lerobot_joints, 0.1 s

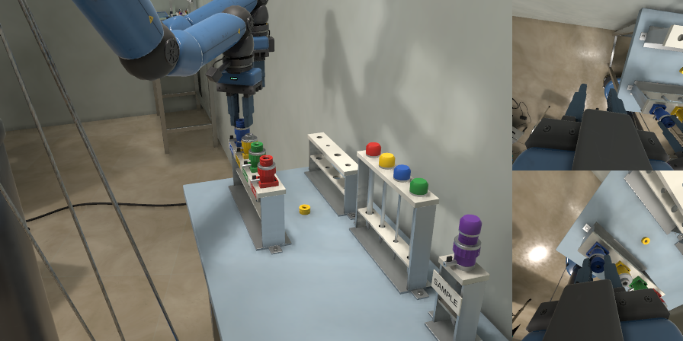R joints -52 30 65 0 -95 0, 412 203 192, 1 1 -100, 78 -62 0, 25. L joints 25 19 88 0 -108 -29, 506 411 226, -1 0 -100, -7 -100 0, 40. Torso joints 834. Base. Camera 192 -887 584, 20 88 -43, 97 -24 -4
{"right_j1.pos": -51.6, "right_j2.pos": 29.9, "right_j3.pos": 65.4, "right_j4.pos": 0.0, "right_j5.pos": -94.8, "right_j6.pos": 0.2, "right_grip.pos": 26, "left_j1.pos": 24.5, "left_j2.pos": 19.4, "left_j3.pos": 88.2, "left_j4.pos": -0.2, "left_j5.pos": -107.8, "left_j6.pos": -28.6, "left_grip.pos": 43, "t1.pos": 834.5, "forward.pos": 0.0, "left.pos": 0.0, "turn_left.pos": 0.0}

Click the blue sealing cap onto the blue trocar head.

{"right_j1.pos": -51.6, "right_j2.pos": 30.0, "right_j3.pos": 64.7, "right_j4.pos": -0.2, "right_j5.pos": -94.5, "right_j6.pos": 0.2, "right_grip.pos": 42, "left_j1.pos": 24.5, "left_j2.pos": 19.4, "left_j3.pos": 88.2, "left_j4.pos": -0.3, "left_j5.pos": -107.8, "left_j6.pos": -28.6, "left_grip.pos": 43, "t1.pos": 834.5, "forward.pos": -0.1, "left.pos": 0.0, "turn_left.pos": 0.0}
